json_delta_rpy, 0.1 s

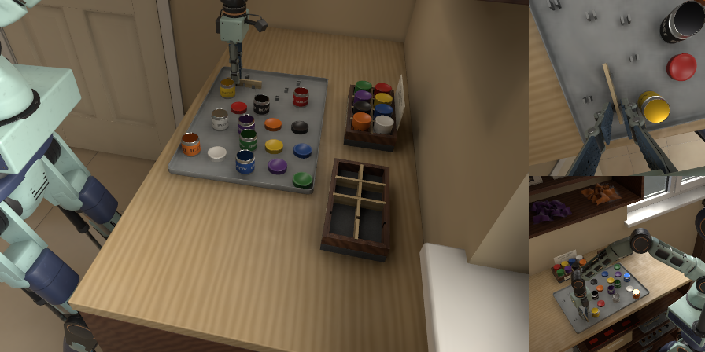R 418 462 41, 0 0 -100, -6 -100 0, 18. Base. Camera 613 -589 637, -7 72 -69, 99 12 3

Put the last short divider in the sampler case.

{"arm": {"position": {"x": -0.4, "y": -0.8, "z": -1.7}, "rotation": {"roll": -0.2, "pitch": 0.1, "yaw": 0.0}, "grip": 0.00}}
